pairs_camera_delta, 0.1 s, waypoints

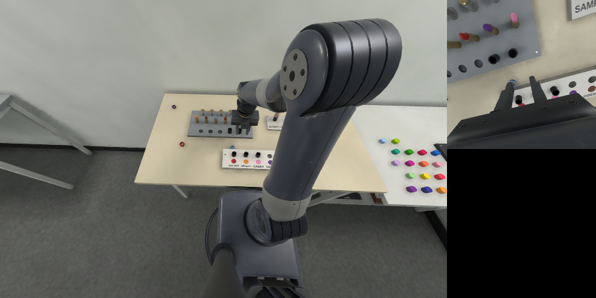R 88 -81 701, 0 51 86, 100 3 -2, 36. Base. Camera 664, 0 -50 -87

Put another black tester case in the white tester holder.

position x=-45 y=-42 z=+28 rotation rx=+0.4 ry=-0.3 rz=+0.1 | base forward=+0 left=-1 turn_left=+0.0
